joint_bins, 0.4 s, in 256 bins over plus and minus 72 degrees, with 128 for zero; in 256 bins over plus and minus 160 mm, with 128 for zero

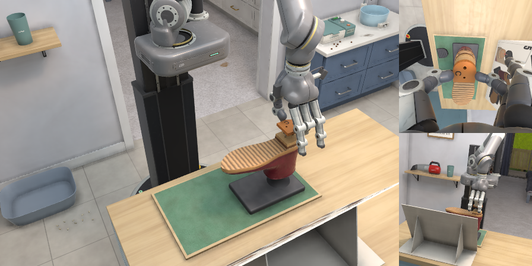R joints -52 35 -50 112 20 58 -28, 545 104 238, -1 0 -100, 100 -7 -1, 43, tips 0 -36 159, 30 95 176, 0 30 160, -30 95 176. Torso joints 880. Camera 1162 -502 909, -69 36 -63, 50 86 -5

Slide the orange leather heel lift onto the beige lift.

129 128 129 129 130 126 127 47 128 128 128 128 128 128 128 128 128 128 128 128 128
